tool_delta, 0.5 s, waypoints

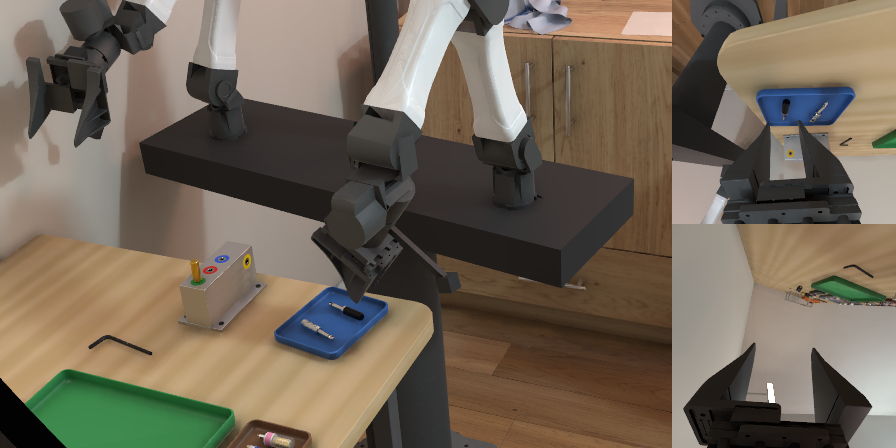R -514 670 1587, -31 19 -93, 95 17 -28, 75. L -53 829 1313, -44 82 36, -56 6 -83, 38. Camera 888, -5 48 87, 99 11 0

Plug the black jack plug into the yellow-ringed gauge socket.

L500504505504501517497
